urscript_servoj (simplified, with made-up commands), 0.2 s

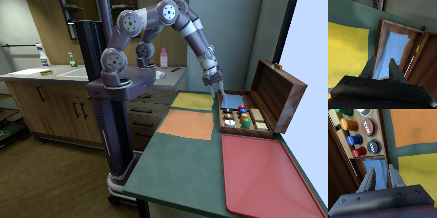R joints -32 31 34 75 -33 24 -28, 525 45 105, 40 -1 -92, -92 3 -40, 40. L joints 4 27 27 96 17 8 -111, 533 216 103, 38 -1 -93, 93 -2 38, 39. Torso joints 700. Base. Camera 453 -807 431, -25 86 -45, 97 26 -4
right: servoj([-0.5584, 0.5455, 0.5854, 1.3085, -0.5700, 0.4134, -0.4864])
right: rq_move(147)
left: servoj([0.0753, 0.4756, 0.4750, 1.6671, 0.2881, 0.1419, -1.9459])
left: rq_move(148)
set_torso([0.700])
set_base([0.000, 0.000, 0.0000])

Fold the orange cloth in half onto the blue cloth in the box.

right: servoj([-0.4738, 0.4657, 0.5722, 1.4757, -0.4012, 0.3783, -0.7078])
right: rq_move(137)
left: servoj([-0.0453, 0.4887, 0.3876, 1.7682, -0.0047, 0.2044, -1.5519])
left: rq_move(134)
